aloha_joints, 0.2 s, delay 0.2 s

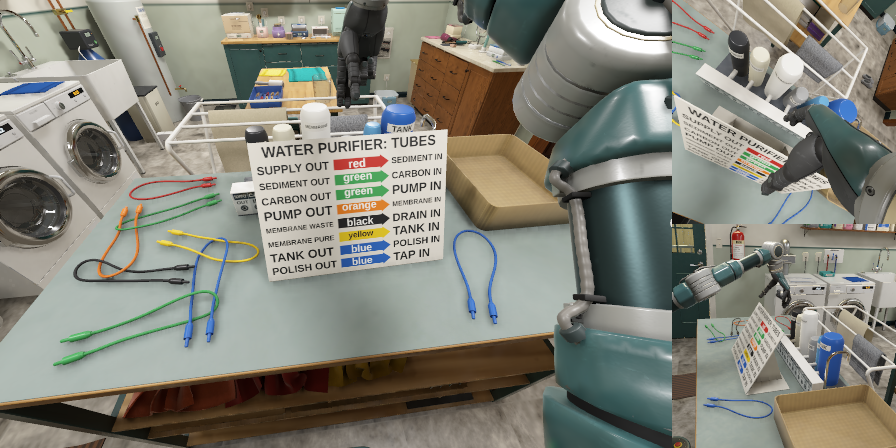R joints 124 16 -107 45 -64 94 -153, 634 -83 1195, -40 7 -91, 92 5 -40, 96, tips 15 -12 123, 23 106 124, 6 106 125, -10 41 66, -21 39 60. Torso joints 627. Base. Head -6 44. Camera 136 -10 1351, 71 -7 -70, -10 -100 0
[2.163, 0.279, -1.874, 0.779, -1.116, 1.641, -2.667, 1.00, 0.015, -0.012, 0.123, 0.023, 0.106, 0.124, 0.006, 0.106, 0.125, -0.010, 0.041, 0.066, -0.021, 0.039, 0.060, 0.627, 0.000, 0.000, 0.000, -0.096, 0.771]

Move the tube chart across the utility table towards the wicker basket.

[2.172, 0.276, -1.889, 0.766, -1.164, 1.663, -2.716, 1.00, 0.015, -0.012, 0.123, 0.023, 0.106, 0.124, 0.005, 0.106, 0.125, -0.010, 0.041, 0.066, -0.020, 0.038, 0.060, 0.626, 0.000, 0.000, 0.000, -0.096, 0.771]
